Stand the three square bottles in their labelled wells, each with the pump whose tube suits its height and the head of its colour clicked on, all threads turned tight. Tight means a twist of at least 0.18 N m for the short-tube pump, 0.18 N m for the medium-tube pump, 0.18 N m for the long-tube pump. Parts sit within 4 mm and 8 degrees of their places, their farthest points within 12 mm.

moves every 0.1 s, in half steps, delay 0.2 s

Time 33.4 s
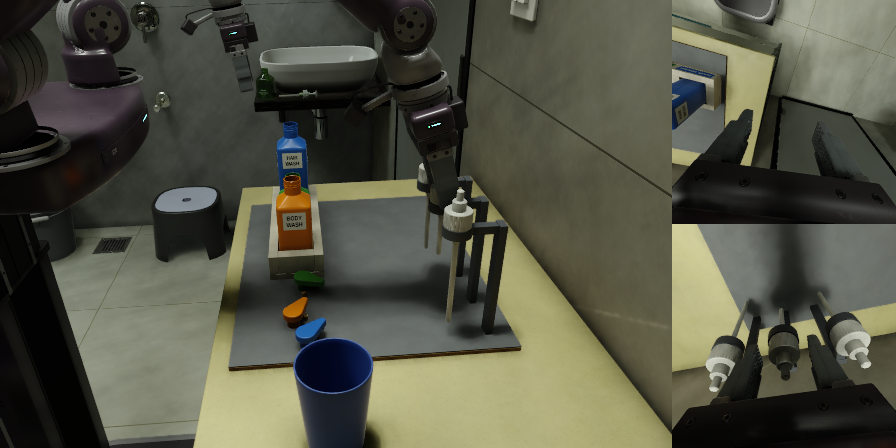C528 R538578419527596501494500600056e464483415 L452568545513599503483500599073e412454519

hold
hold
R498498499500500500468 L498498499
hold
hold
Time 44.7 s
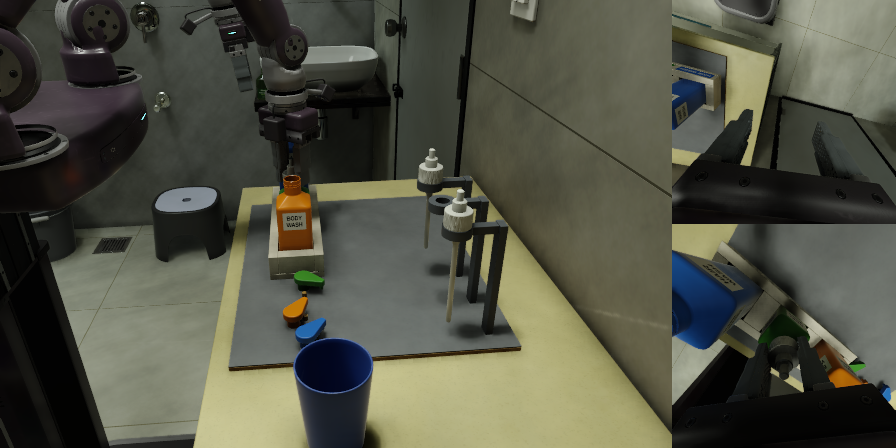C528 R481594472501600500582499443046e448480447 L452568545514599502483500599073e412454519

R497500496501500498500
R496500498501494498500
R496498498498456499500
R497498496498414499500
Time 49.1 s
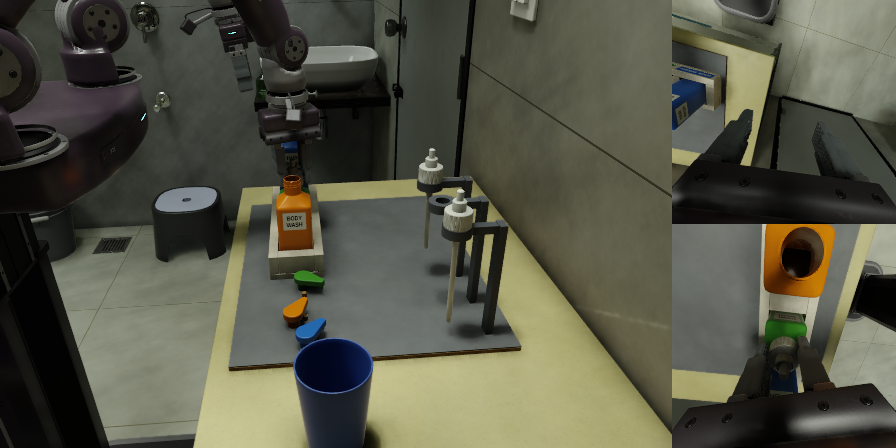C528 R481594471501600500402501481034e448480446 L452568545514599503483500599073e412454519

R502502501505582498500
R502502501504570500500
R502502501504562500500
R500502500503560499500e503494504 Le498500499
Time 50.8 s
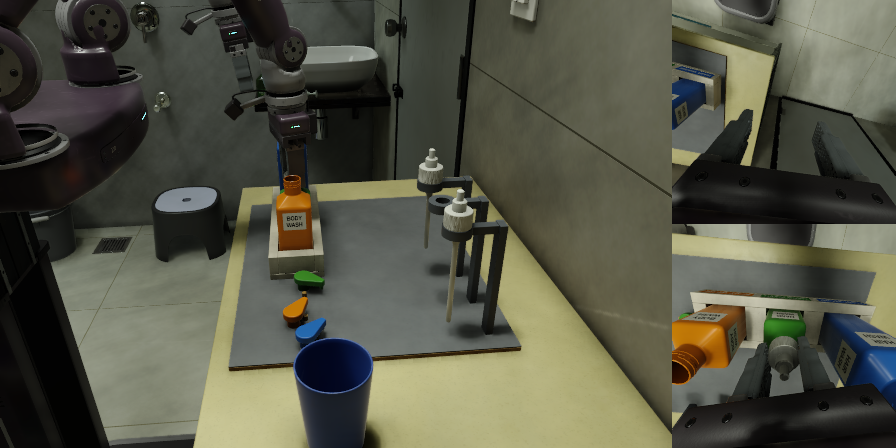C528 R481594471502600501466500594034e448480447 L452568545513599502483500599073e412454519

R499508497502526501500
R499508497502520501500
R501508498502516501500
R501508498502512501500
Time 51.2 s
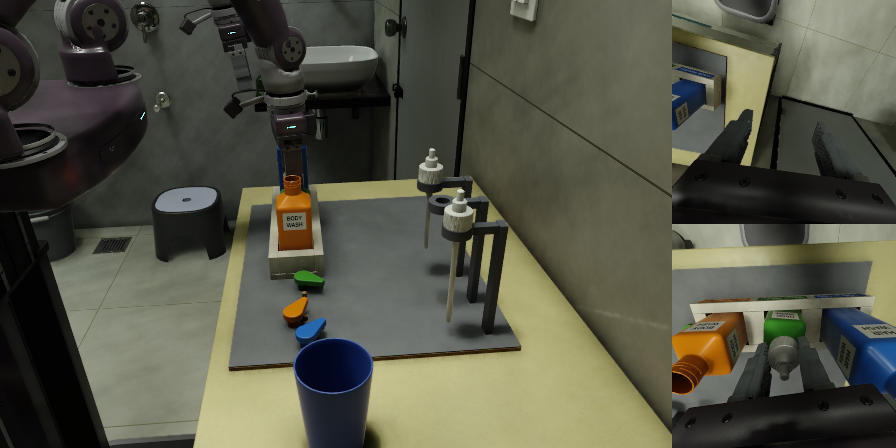C528 R481594471502600501480500598034e449480447 L451568545514599502483500599073e412454519

R501500498500498500500
hold
hold
hold
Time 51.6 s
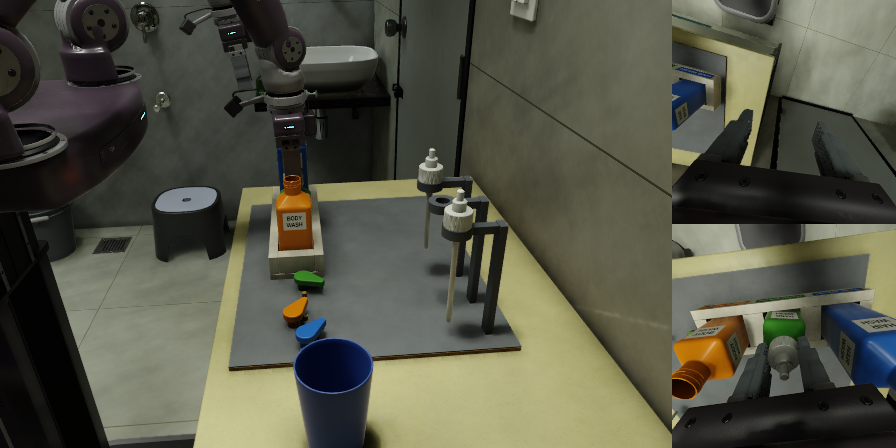C528 R481594471502600501483500599034e448480447 L452568545514599502483500599073e412454519

hold
R499500497501484498500
R501500498500470500500
R501500498500478500500
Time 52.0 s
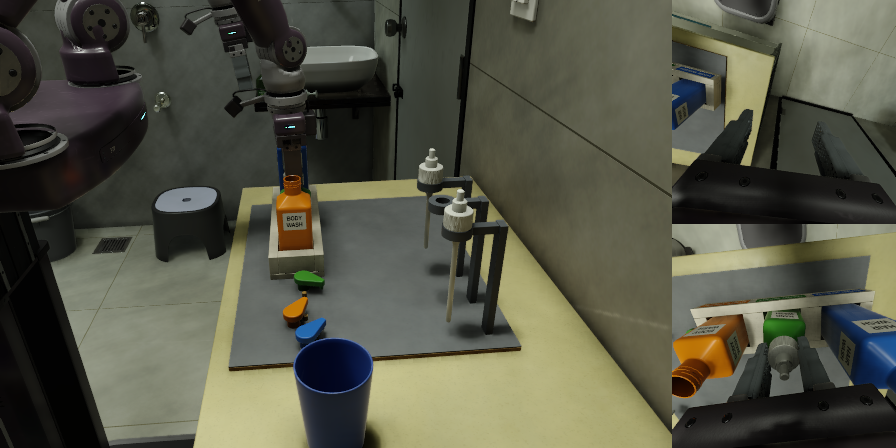C528 R481594471502600501477500597034e448480447 L452568545514599502483500599073e412454519

R498500499500492500515
hold
hold
hold
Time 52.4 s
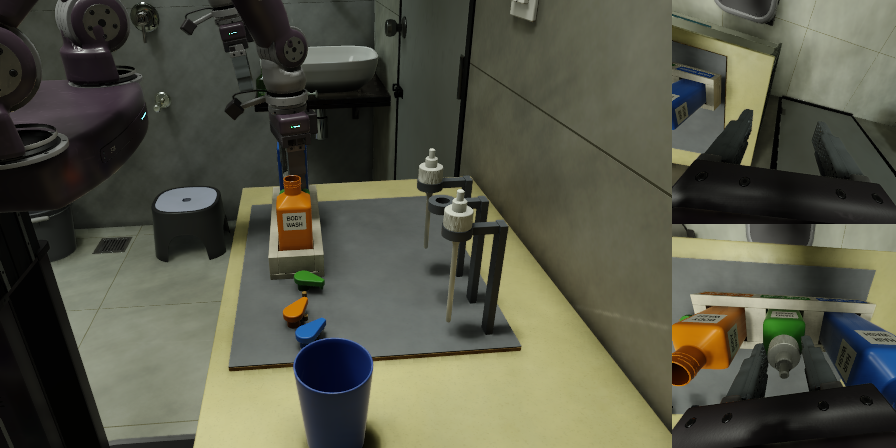C528 R481594471501600501468500595049e449480447 L452568545513599502483500599073e412454519

R497494496
R497472496
R500448496501500498500
R515432487502502496500
R531430473501504494507
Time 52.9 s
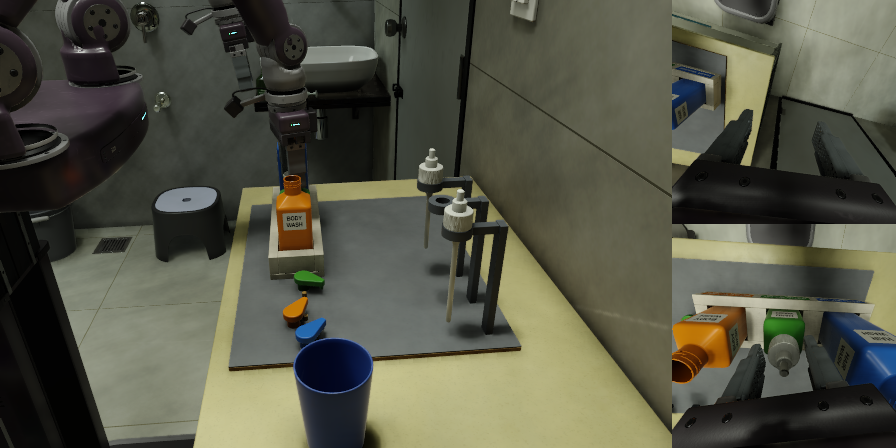C528 R481591471502600501468500595049e446476445 L452568545513599502483500599073e412454519

R550436460502504492500
R566444450501506489500
R574456442501506489500
R577464441501506489500
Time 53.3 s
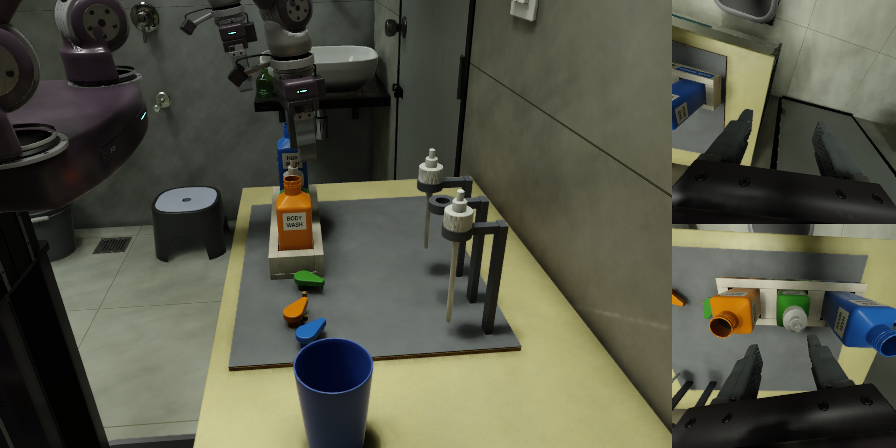C528 R490576465507600503471500596056e445469437 L452568545514599502483500599073e412454519

R578470440502506487500
R580472439502506487500
R578474440502506487500
R578476440502506487500
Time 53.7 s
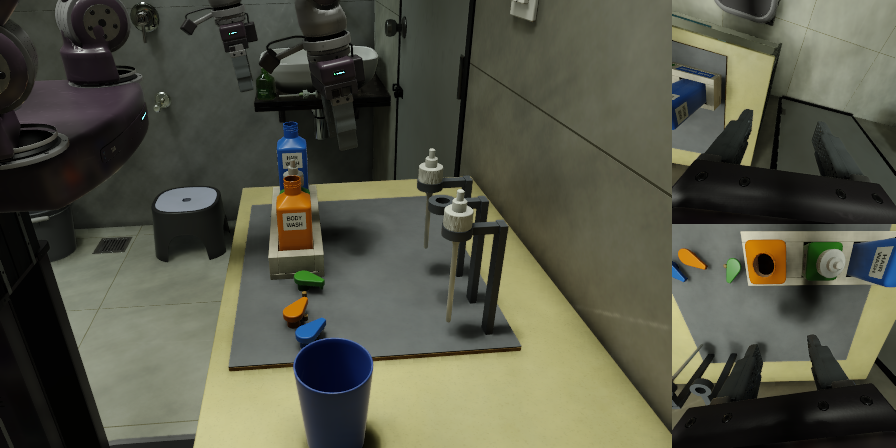C528 R508569453515599504475500597056e449469429 L452568545514599502483500599073e412454519

R579480442502506487500
R574484447501506489500
R557496459502504492500
R536510475501502494500
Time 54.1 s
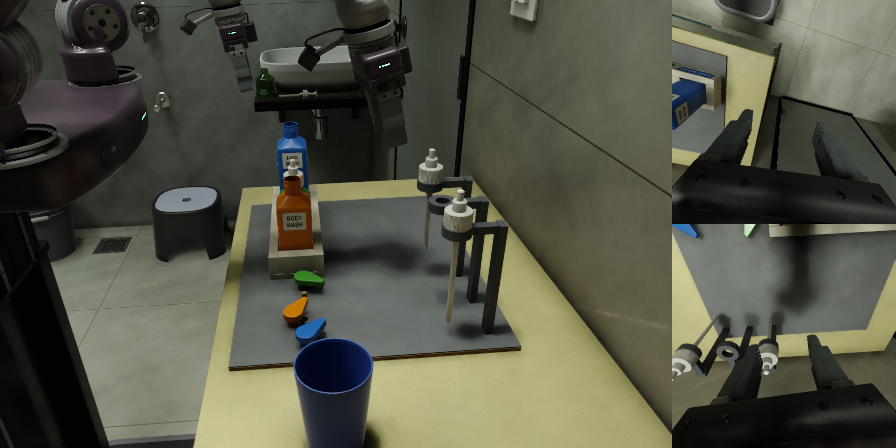C528 R523564442522597505479500598056e454471424 L452568545514599502483500599073e412454519

R516510490
R504502497
hold
hold
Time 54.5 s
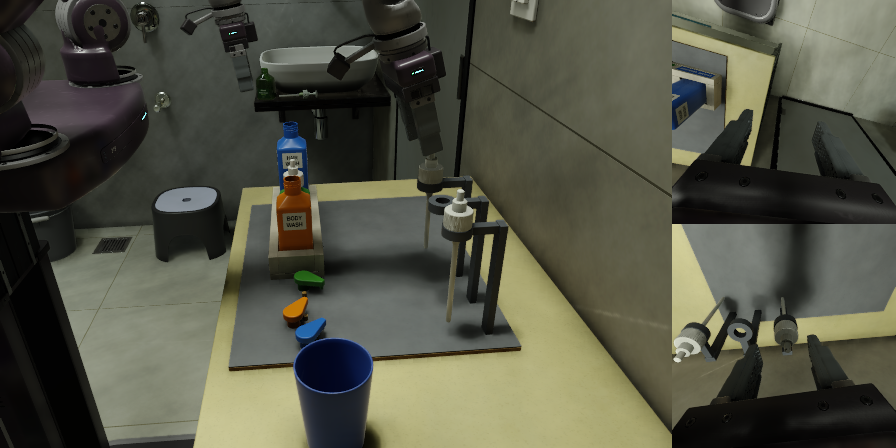C528 R533565436526596505481500598056e458475422 L452568545513599503483500599073e412454519

R505522503e508522502 Le494508495
R513544506
R513550504
R512544503
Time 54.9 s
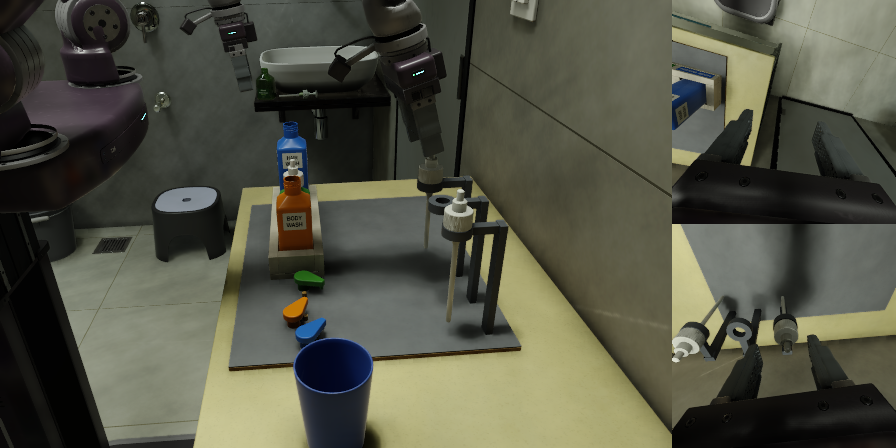C528 R534569436526596505481501598056e460479422 L452568545514599503483500599073e411455518

R508532502
R502520501
R498508499
hold
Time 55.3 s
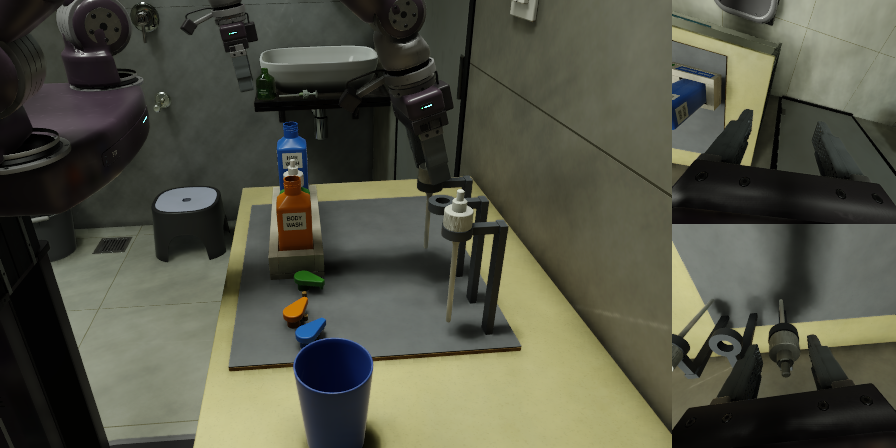C528 R537577437526596505481501598056e464484423 L452568545513599503483500599073e411455518

hold
hold
R498498499502500501468
hold
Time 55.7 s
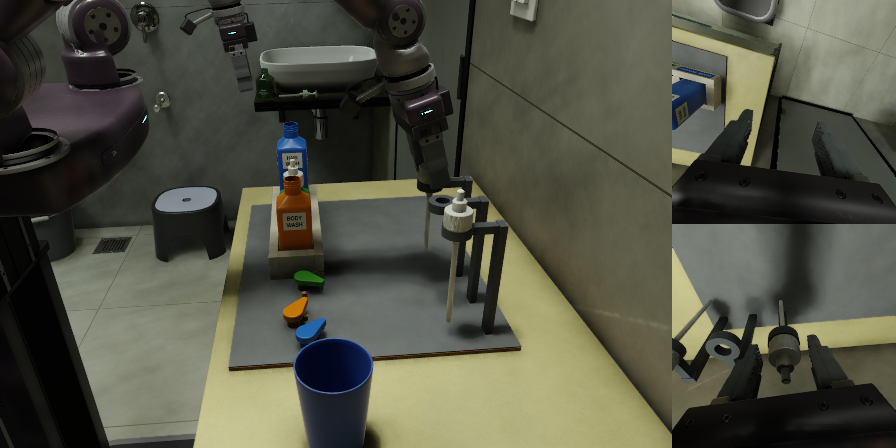C528 R537578437527596505481501598056e464485423 L452568545513599503483500599073e411455518

hold
hold
R498482499
R498456499
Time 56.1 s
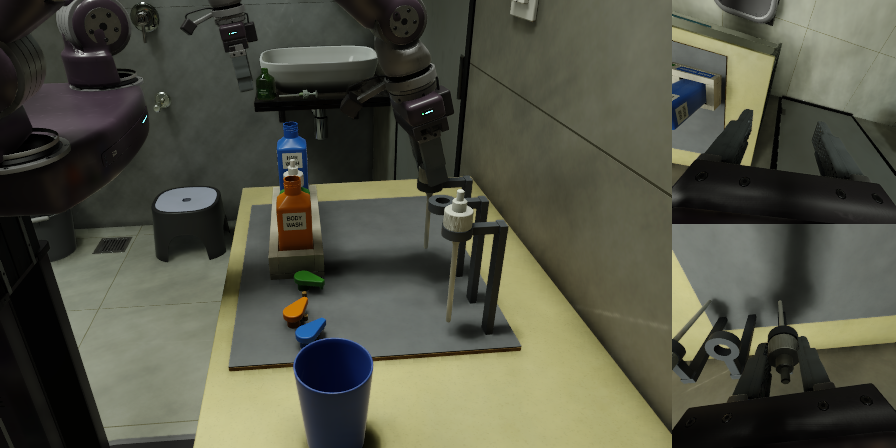C528 R537578437526596505481500598034e464485423 L452568545513599503483500599073e411455518

R496428498
R496406498
R496400498
R496408498500500500500
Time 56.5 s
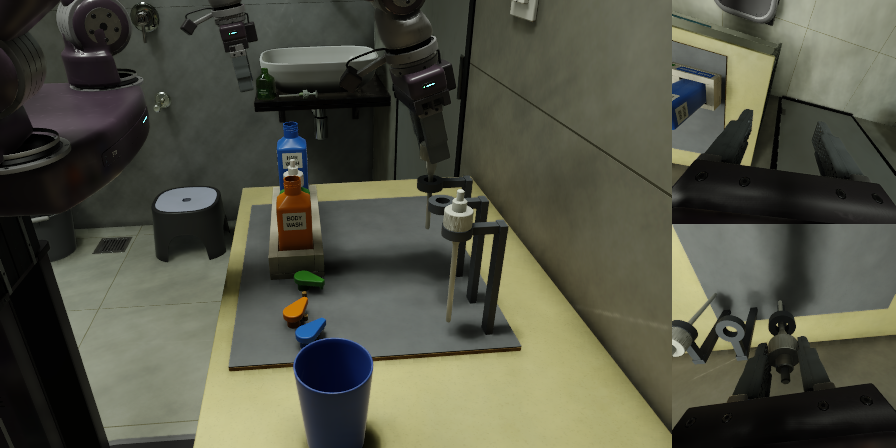C528 R537564437527596505481500598034e460478422 L452568545513599502483500599073e411455518

R488424501
R473444505500498500500
R446462512500494500500
R416476518500490500500
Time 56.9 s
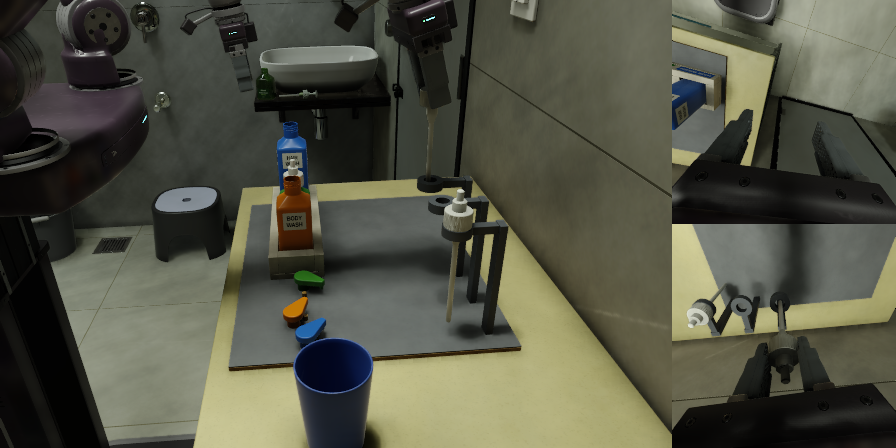C528 R534547438527596506480500598034e454471421 L452568545513599503483500599073e411455518

R398486522499486502500
R394494522499486502500
R396498523499486502500
R398500524501486503500
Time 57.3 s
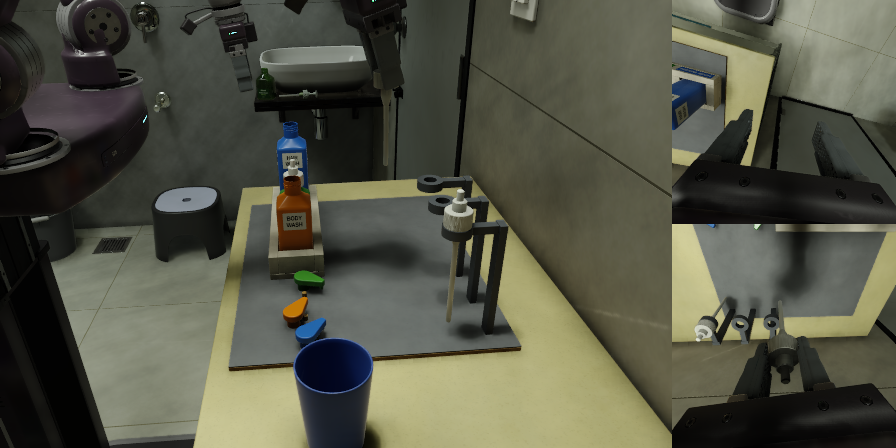C528 R517544442527596507472501596034e442463421 L452568545513599502483500599073e411455518

R398504522501486503500
R399508521501488503500
R414512517501490503500
R441520512499492502500
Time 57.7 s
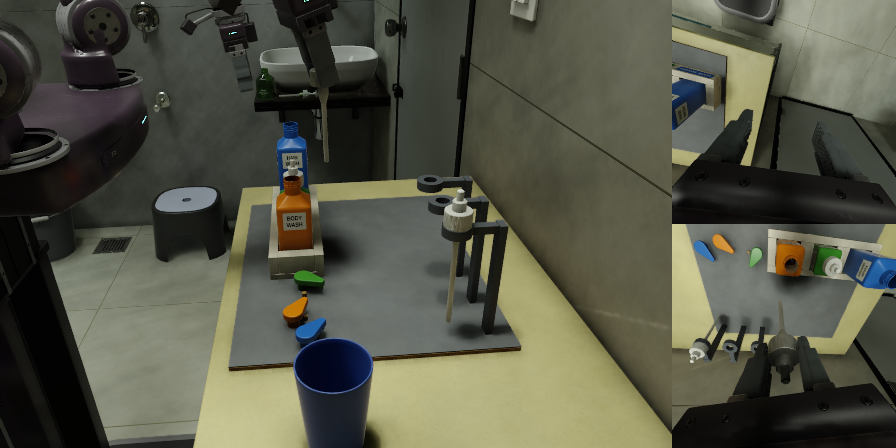C528 R492545448526596510462501592034e421454419 L452568545513599502483500599073e411455518

R468518507
R488510501
R498502499
hold
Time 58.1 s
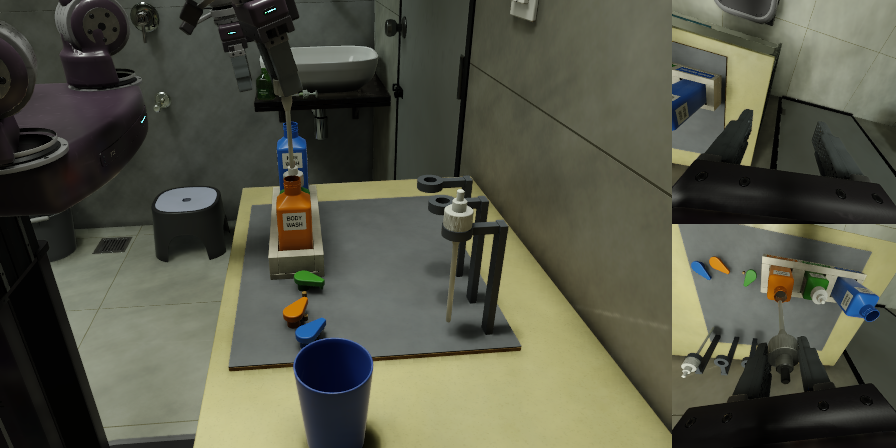C528 R484548449525596510459501591034e417454418 L452568545514599502483500599073e411455518

hold
R499528497
R501560498
R503580499500498504500
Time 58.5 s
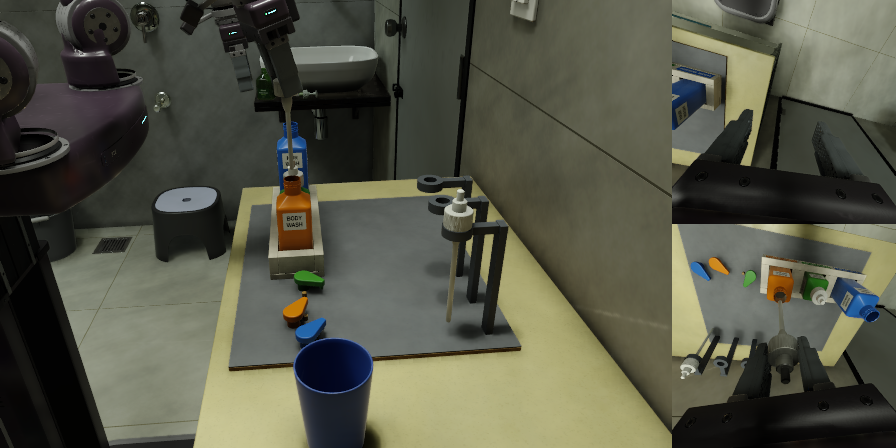C528 R484551449525596510459501591034e419454419 L452568545514599503483500599073e411455518

R503590499498498508500
R501584498498500508500
R500570500497500505500
R500560500496500509500
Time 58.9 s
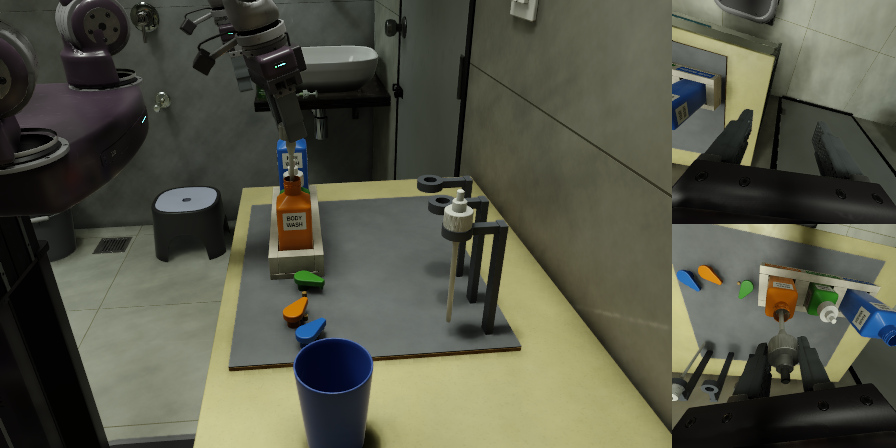C528 R484567449520597510458500591034e428459423 L452568545514599503483500599073e411455518

R500550500495500511500
R501536498497500507500
R499520497
R495508497
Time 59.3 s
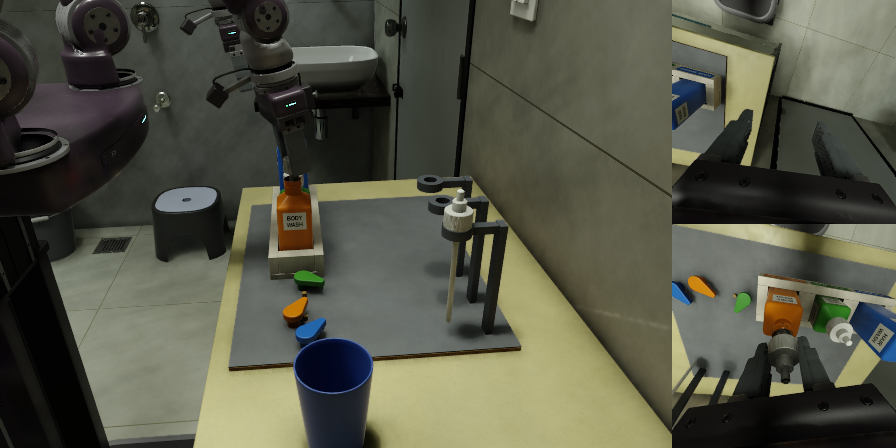C528 R485581450513599506458500591034e440467429 L452568545514599503483500599073e411455518

R491502496
R489500495
R489500495
R493504497502500496500
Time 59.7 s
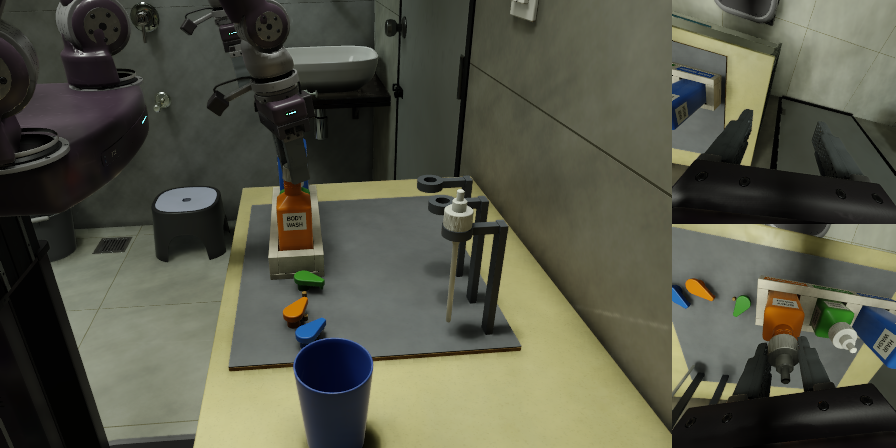C528 R484582449513599506458500591034e441468429 L452568545514599502483500599073e411455518

R499508497504500491500
R501512498506500487500
R504510500507500486500
R503508499505500489500
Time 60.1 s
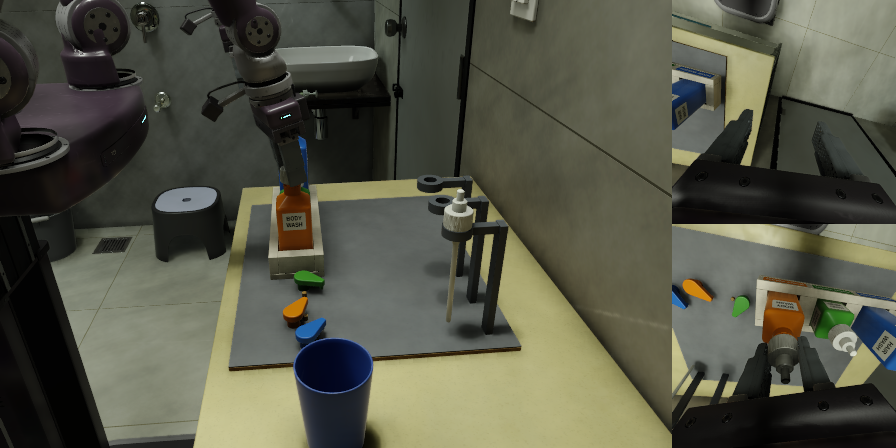C528 R483583449517598509458500591034e440467428 L452568545513599502483500599073e411455518

R500506500503500493500
R498504499
hold
hold
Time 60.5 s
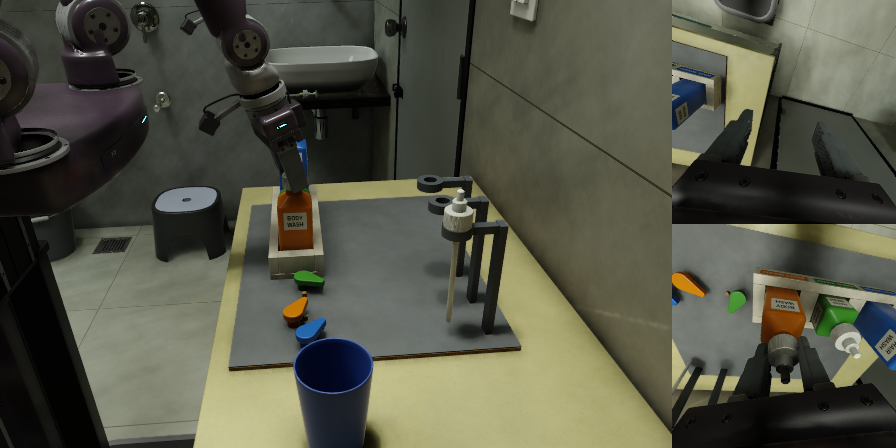C528 R484585449524596512458499591034e440468428 L452568545514599502483500599073e411455518

R501500498500500500512
hold
hold
R498498499
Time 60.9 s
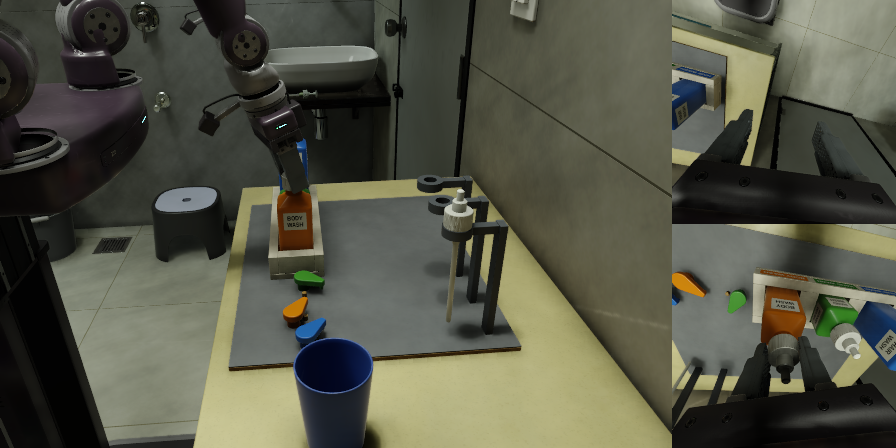C528 R484585449524596512458499591046e440469428 L452568545514599502483500599073e411455518

R496498498498494499500
R496498498488464501500
R496498498479432503500
R496500498476414504500
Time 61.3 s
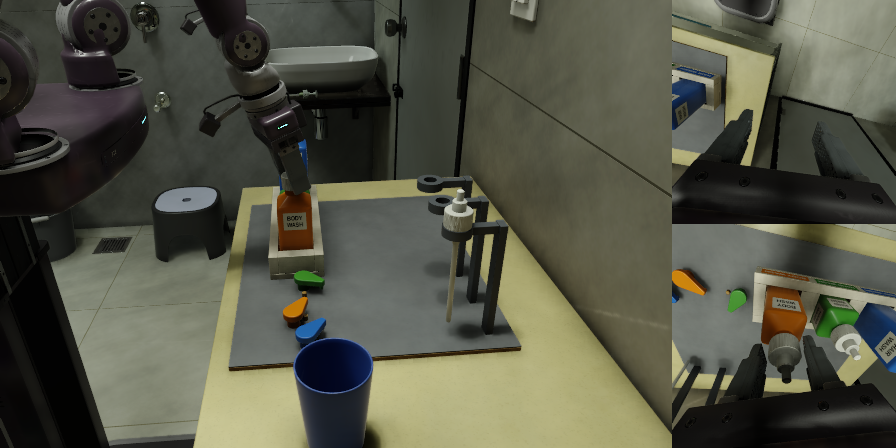C528 R484585449522597511447503585046e440469428 L452568545514599502483500599073e411455518

R498500499476406504500
R497498496477404507500
R497498496480402508500
R496500498484402510500
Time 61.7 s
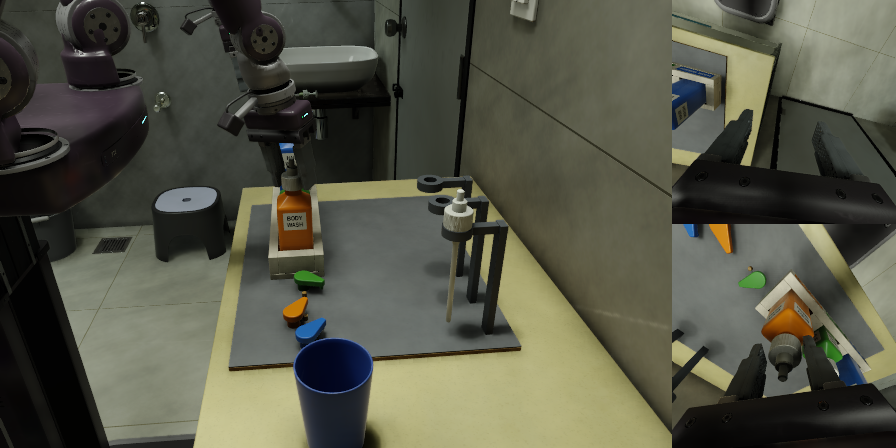C528 R484585449512599506405510529046e442470430 L452568545514599503483500599073e411455518

R496498498487404509500
R496498498489414508500
R496498498492430507500
R496498498496460505500
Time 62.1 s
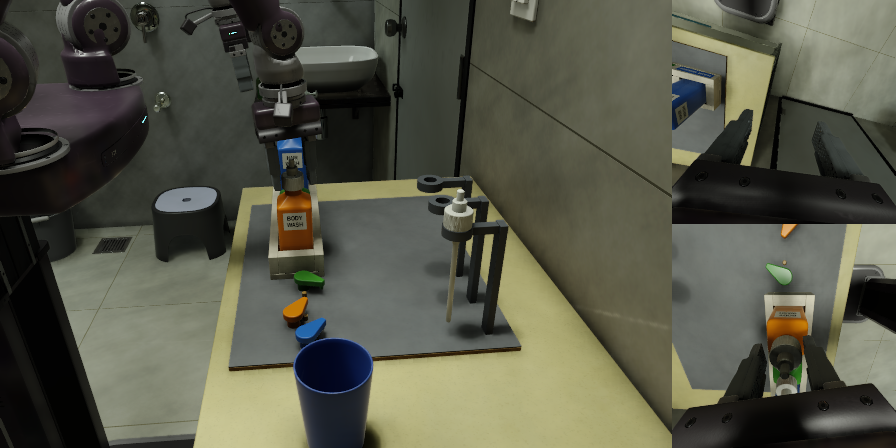C528 R484585449502600501409502459046e445471431 L452568545514599503483500599073e411455518

hold
R497500496
hold
hold
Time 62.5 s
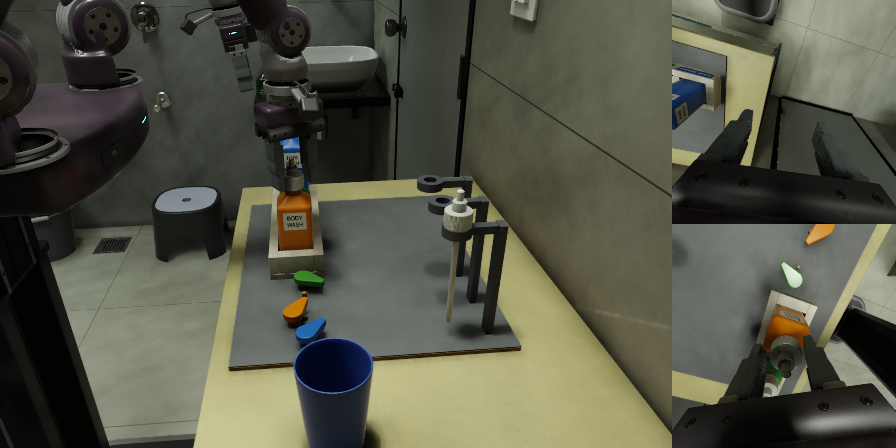C528 R483585449500600499418499443046e446472432 L452568545513599502483500599073e411455518

hold
R498498499500500500483
hold
hold
R498498499500500500491
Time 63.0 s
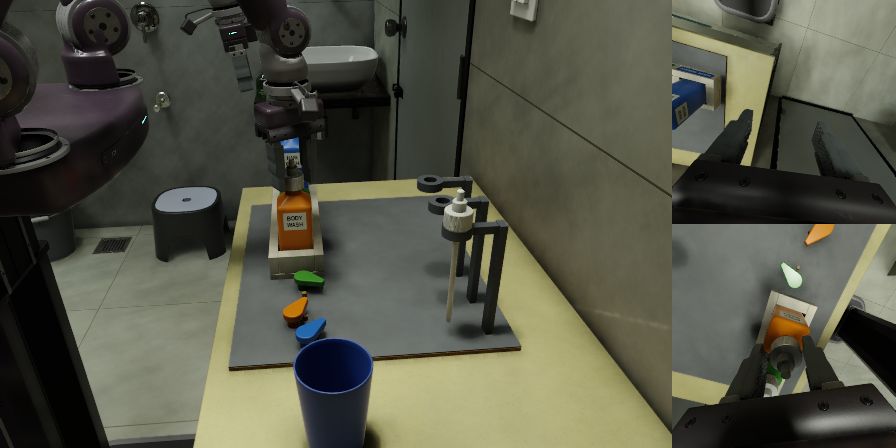C528 R483585449500600499418499443034e446472432 L452568545513599502483500599073e411455518

R498498499502522501490
R496500498503564499500
R497500496503594499500
R498500499503602499500
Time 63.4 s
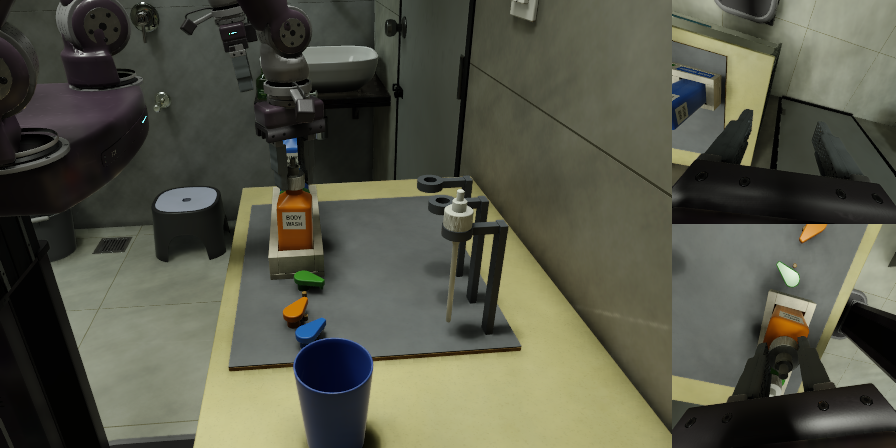C528 R483585449500600499407500464034e446472431 L452568545513599502483500599073e411455518

R500500500503604499500
R502500501503602499500
R502500501503602499500
R502500501504604497500
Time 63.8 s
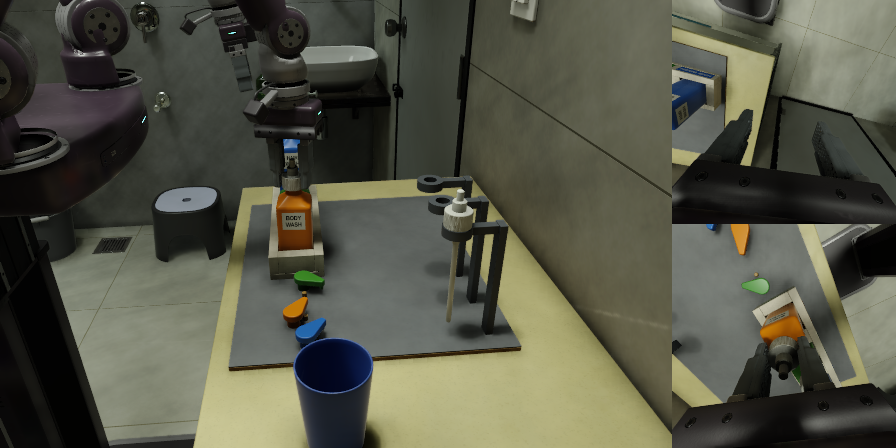C528 R483585449500600499408500540034e446472431 L452568545514599503483500599073e411455518

R502500501504602497500
R503498499504602497500
R503500499504602497500
R500500500504602497500
